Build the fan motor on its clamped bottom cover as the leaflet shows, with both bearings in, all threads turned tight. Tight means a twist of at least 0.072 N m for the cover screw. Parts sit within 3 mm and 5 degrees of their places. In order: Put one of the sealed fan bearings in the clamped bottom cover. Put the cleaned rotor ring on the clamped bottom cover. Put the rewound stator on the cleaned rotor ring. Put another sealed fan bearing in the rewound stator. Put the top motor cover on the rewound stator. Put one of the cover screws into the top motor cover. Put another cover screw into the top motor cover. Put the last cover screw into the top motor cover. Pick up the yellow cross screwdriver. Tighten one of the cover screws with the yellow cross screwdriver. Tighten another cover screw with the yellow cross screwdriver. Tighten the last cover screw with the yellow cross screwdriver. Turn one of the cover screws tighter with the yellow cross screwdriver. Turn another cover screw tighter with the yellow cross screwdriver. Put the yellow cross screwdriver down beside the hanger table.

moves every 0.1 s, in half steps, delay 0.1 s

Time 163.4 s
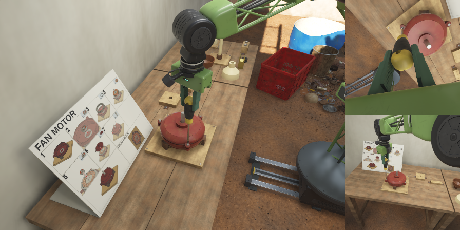C541 R514625397500600501415500553032e621539435

R500500500500418500500
R500498500498418500500
R500500500498418500500
R500500500500418500500
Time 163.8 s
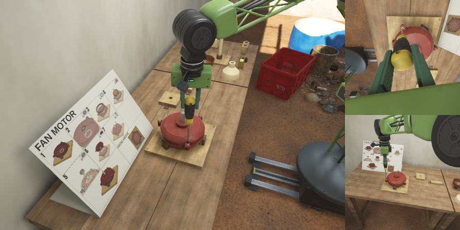C541 R514625397500600500400500502032e621539435

R500500500500418500500
R500502500500428500500
R500508500500460500500
R500512500500498500500
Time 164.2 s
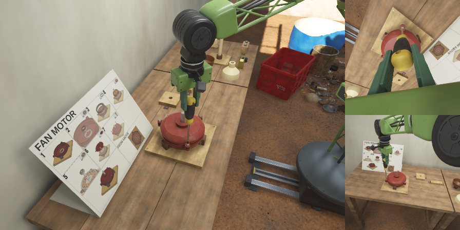C541 R514626397500600500414500449032e621539435

R500508500500538500500
R500506500500568500500
R500506500500582500500
R500506500500584500500
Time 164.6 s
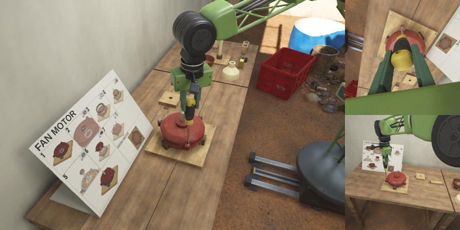C541 R514627397500600500402500480032e620539435

R500506500500584500500
R500506500502584500500
R500506500500584500500
R498506500500584500500
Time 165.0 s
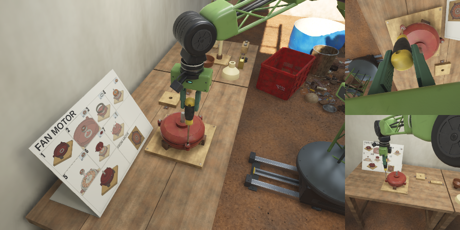C541 R514627397500600500408500540032e621539435

R498506500500584500500
R500506500500584500500
R500506500500584500500
R500506500500584500500
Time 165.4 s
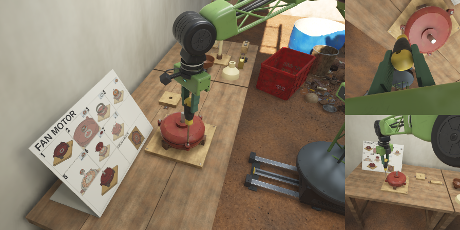C541 R514627397500600500455500589032e620539435

R500506500500584500500
R500506500500584500500
R500504500500584498500
R500504500500584500500
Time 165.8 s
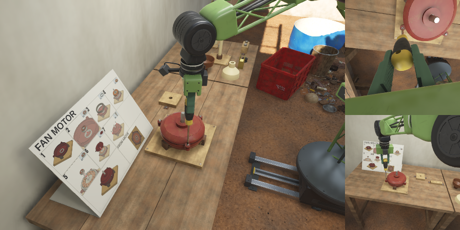C541 R514627397500600500514500599032e620539435

R500504500500584500500
R500504500500584500500
R500504500500584498500
R500504500500584500500
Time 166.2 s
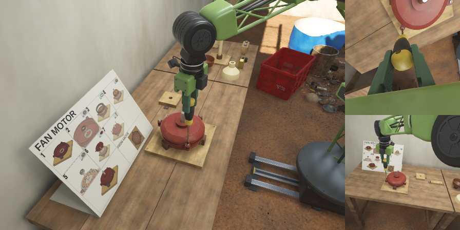C541 R514627397500600500569500573032e620539435

R500504500500584500500
R500504500500584500500
R500504500500584500500
R500504500500584500500
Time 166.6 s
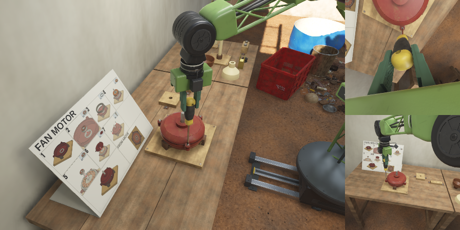C541 R514627397500600500598500520032e620539435

R500504500500582500500
R500504500500582500500
R500504500500584500500
R500504500500584500500
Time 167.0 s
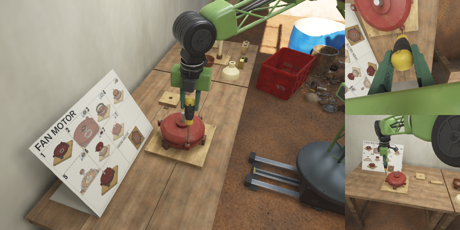C541 R514627397500600500592500460032e620539435

R500504500500584500500
R500504500500584500500
R500504500500568500500
R500504500500536500500
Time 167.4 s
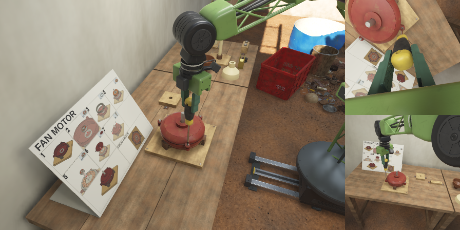C541 R514627397500600500556500417032e621539435

hold
hold
R500498500
R500492500500496500500
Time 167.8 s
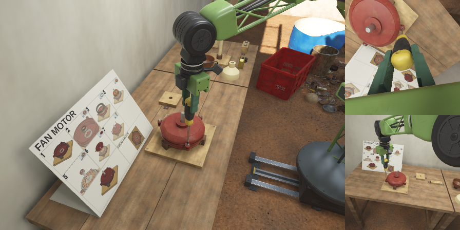C541 R514627397500600500552500414032e621539435

R500490500500468500500
R500494500500436500500
R498500500500420500500
R500500500500418500500
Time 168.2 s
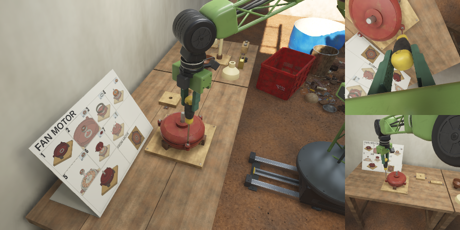C541 R514626397500600500576500435032e621539435

R500498500500418500500
R500498500500418500500
R500500500500418500500
R500500500500418500500
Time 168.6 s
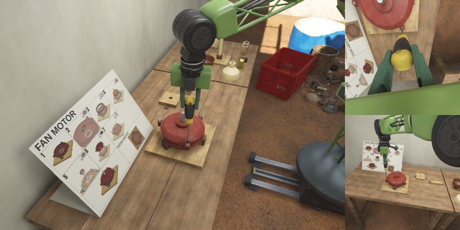C541 R514626397500600500600500498032e621539435

R500500500500418500500
R500500500500418498500
R500500500500418498500
R500500500500418500500
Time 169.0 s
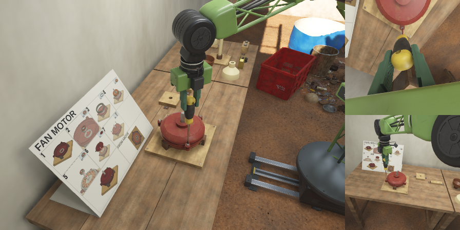C541 R514626397501600500587499549032e620539435

R500498500498418500500
R500498500500418500500
R500500500500418500500
R502500500500418500500
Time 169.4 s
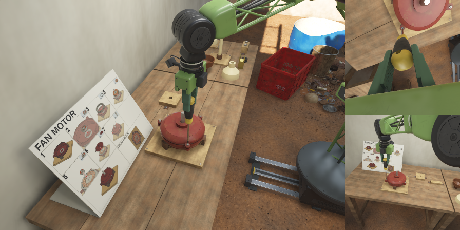C541 R514626397501600500536500593032e620539435

R500500500500420500500
R500500500500420500500
R500500500500418500500
R500498500500418500500
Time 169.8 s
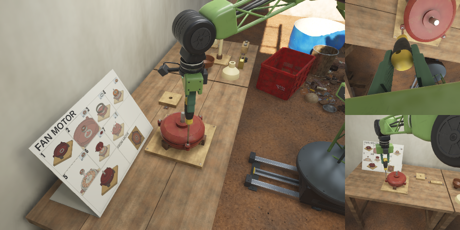C541 R514626397500600500484500599032e620539435

R500498500500418500500
R500500500500418500500
R500500500500418500500
R500500500500418500500
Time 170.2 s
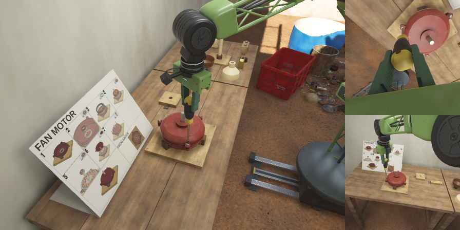C541 R514625397500600500430500571032e621539435

R500500500500418500500
R500498500500418500500
R500500500500418500500
R500500500500418500500
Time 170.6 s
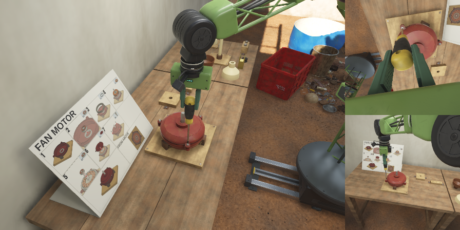C541 R514626397500600500401500511032e621539435

R500498500500418500500
R500498500500418500500
R500502500500428500500
R500510500500458500500
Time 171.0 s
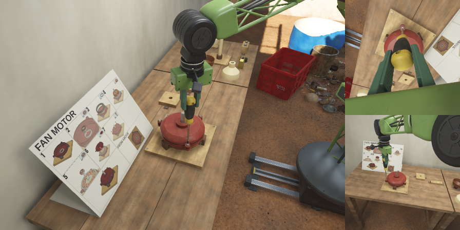C541 R514626397500600500411500454032e621539435

R500514500500496500500
R500508500500540500500
R500506500500570500500
R500506500500582500500
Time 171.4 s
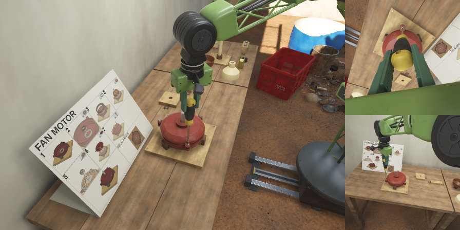C541 R514627397500600500406500466032e621539435

R500506500500584500500
R498506500500584500500
R498506500500584500500
R500506500500584500500
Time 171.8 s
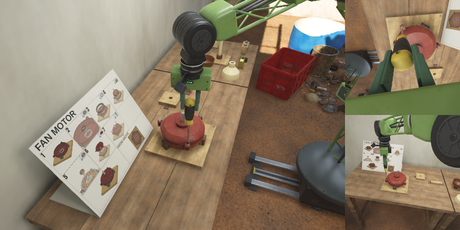C541 R514627397500600500403500526032e620539434

R500506500500584500500
R500506500500584500500
R500504500500584500500
R500504500500584500500
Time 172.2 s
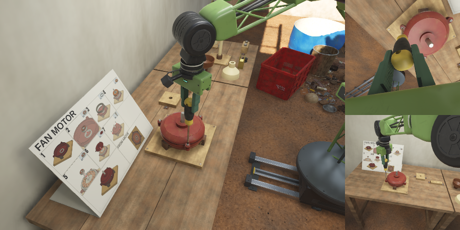C541 R514627397500600500436500577032e620539435

R500504500500584500500
R500504500500584500500
R500504500500584500500
R500504500500584500500
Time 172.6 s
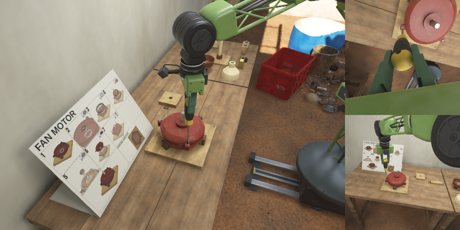C541 R514627397500600500499500600032e620539435

R500504500500584500500
R500504500500584500500
R500504500500584500500
R500504500500584500500
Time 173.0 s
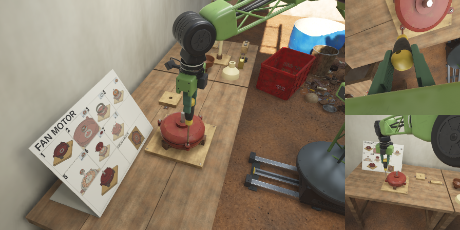C541 R514627397500600500550500587032e620539435

R500504500500584500500
R500504500500584500500
R500504500500584500500
R500504500500584500500
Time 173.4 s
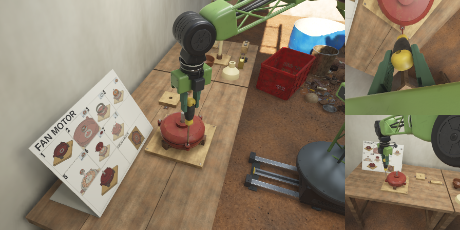C541 R514627397500600500594500535032e620539435

R500504500500586500500
R500504500500586500500
R500504500500584500500
R500504500500584500500
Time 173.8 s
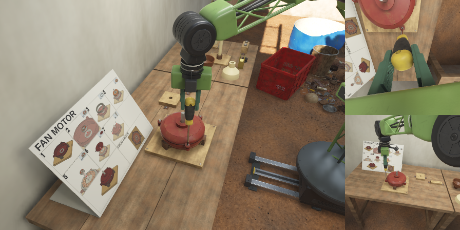C541 R514627397500600500598500482032e620539435

R500504500500584500500
R500504500500584500500
R500504500500584500500
R500504500500568500500
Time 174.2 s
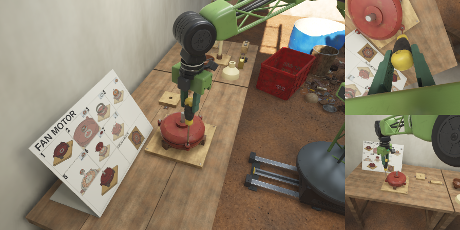C541 R514627397500600500570500429032e621539435

R500504500500536500500
R500504500500512500500
hold
hold
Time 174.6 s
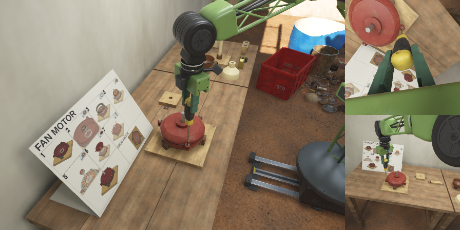C541 R514627397500600500552500414032e621539435

R500486500
R500468500500498500500
R499464504500482500500
R495476507500462500500
R490488512500444500500
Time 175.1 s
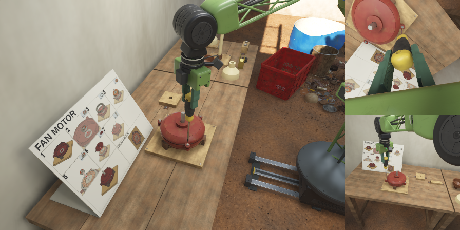C541 R514622398500600500556500417032e621538435

R491488514500434502500
R489488515500428502500
R489490515500426500500
R487494515500426500500
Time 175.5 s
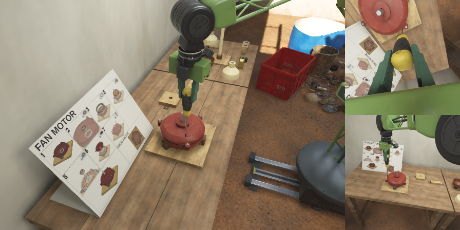C541 R511619401499600500591501458032e620539437

R487494517500426500500
R487492517500426500500
R485494518500426500500
R485496518500426502500
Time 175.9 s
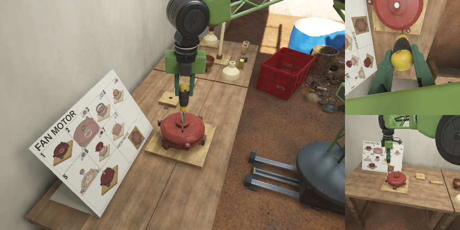C541 R509618404500600499600500505032e619540439

R485496518500426502500
R485496518502426500500
R485496518502426500500
R485498518500426500500
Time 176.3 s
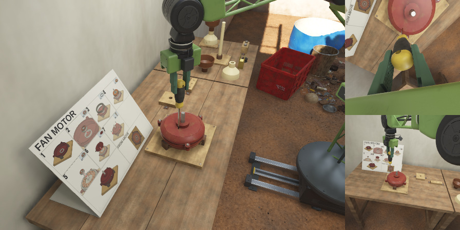C541 R506617408499600500582501557032e617542441

R488496519500426500500
R486498520500426500500
R486496520500428502500
R486496520500428502500
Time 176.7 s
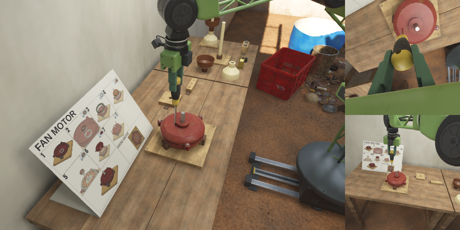C541 R502616412500600499534501594032e614544443

R485498518502426500500
R485500518502426500500
R485500518500426500500
R488498519500426500500
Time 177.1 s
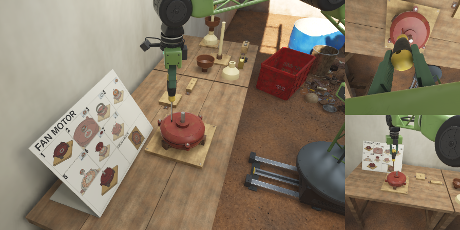C541 R500616416499600500487500599032e612547445

R484500518500426500500
R484500518500426502500
R485500518500426502500
R487500517502426500500
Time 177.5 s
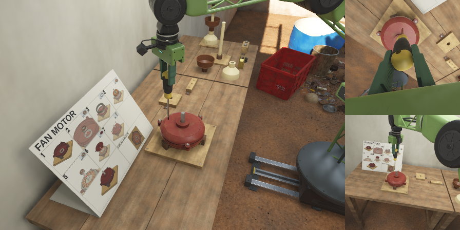C541 R496616420499600499431500573032e609550447

R485504518502426500500
R485504518500426500500
R485500518500426502500
R485502518500426502500
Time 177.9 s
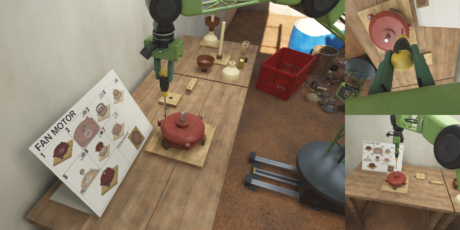C541 R493616424499600500403499526032e606553449

R485504518502426500500
R485506518502426500500
R487510515500428500500
R489508515500436500500
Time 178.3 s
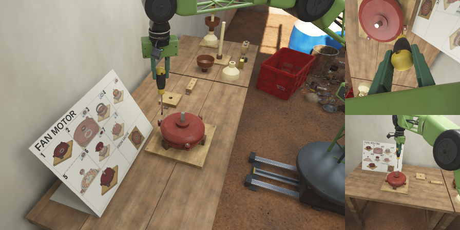C541 R490618428499600500404499471032e603557451

R490510510500446500500
R491522506502466500500
R495526505500486500500
R498522502
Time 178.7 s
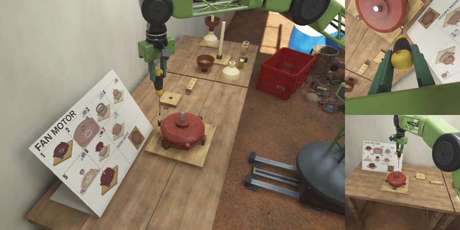C541 R488620430499600500418500442032e602560451

hold
hold
hold
R500508500502504498500
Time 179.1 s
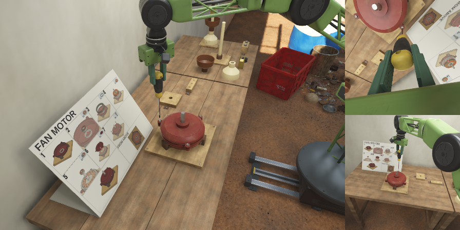C541 R488623430499600500419499441032e602560452

R500518498500506498500
R498522498500506500500
R500514502500508500500
R500508500500534500500
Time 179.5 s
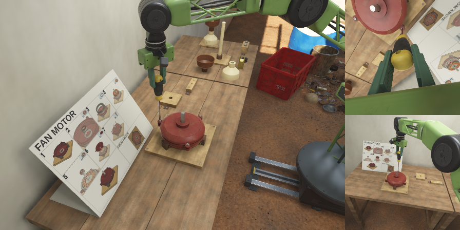C541 R488626430500600500417500445032e601561452

R500506500500564500500
R500506500500578500500
R500506500500582500500
R500506498500582500500
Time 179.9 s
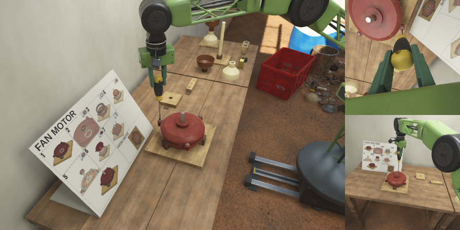C541 R488626430500600500401500487032e601561452

R500506498500582500500
R500506500500582500500
R500506500500582500500
R498506500500582500500
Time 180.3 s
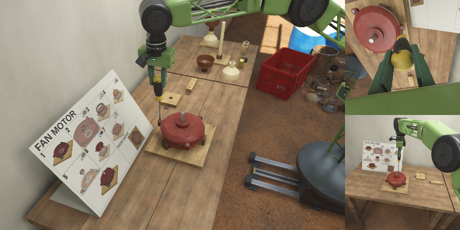C541 R488626430500600500411500546032e601560451

R498506500500582500500
R500506500500582500500
R500506500500582500500
R500506500500582500500
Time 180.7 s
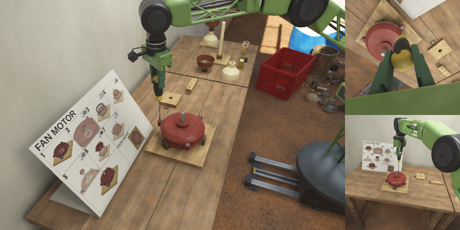C541 R488626430500600500453500588032e601561451

R498506500500584500500
R500504500500584500500
R500504500500582500500
R500504500500582500500
